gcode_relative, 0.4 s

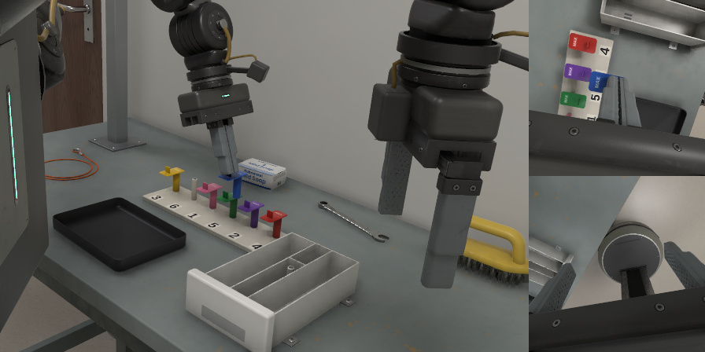R 457 14 1022, 0 0 -100, 0 -100 0, 110. L 327 467 900, 25 -24 -94, -70 -71 0, 1. Camera 293 -397 1222, 10 93 -36, 99 -7 8

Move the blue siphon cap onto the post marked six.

T2 G91 G1 X-41.0 Y84.2 Z-0.1 A0.0 B0.0 C0.0 S0.0
